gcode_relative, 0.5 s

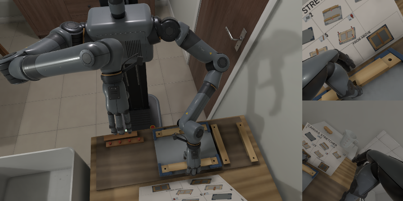R 505 4 490, 0 0 -100, 100 0 0, 96, tips 17 -13 122, 29 106 123, 6 107 125, -18 107 121. L 605 257 66, 1 -8 -100, -100 -4 0, 53, tips 17 -12 124, 27 -81 125, 6 -81 125, -16 -81 121. Base. Camera 808 78 1065, -52 3 -85, 10 99 -3

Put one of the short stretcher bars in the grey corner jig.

T2 G91 G1 X-28.6 Y59.2 Z24.9 A0.3 B-0.4 C24.2 S53.2
